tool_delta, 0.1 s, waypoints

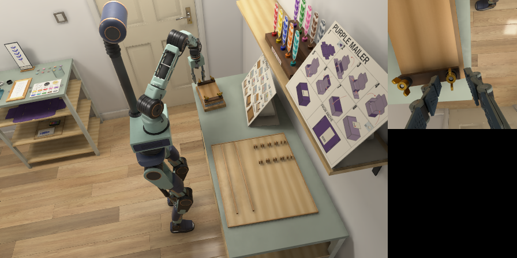R -122 1289 1641, 1 100 0, -94 1 -33, 47. Base. Camera 1399, -9 73 67, 99 12 0

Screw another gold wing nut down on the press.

R501500500500500390500 B500499500
